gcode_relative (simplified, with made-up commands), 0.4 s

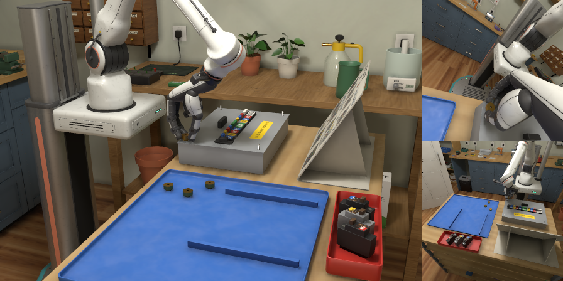R 407 -157 95, -1 -1 -100, -95 32 1, 16, tips 20 46 176, 34 84 178, 9 83 177, -14 58 81, -31 59 74. Base. Camera 950 -1407 599, -32 87 -36, 94 34 -2

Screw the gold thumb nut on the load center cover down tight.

G91 G1 X0.0 Y0.1 Z-0.6 A-0.2 B0.2 C-28.4 S1.8
M100 (thumb) -2.1 -10.2 2.7
M100 (index) 1.4 4.9 1.1
M100 (middle) 0.2 4.7 1.6
M100 (ring) 0.0 0.2 0.6
M100 (little) -0.5 0.2 0.9
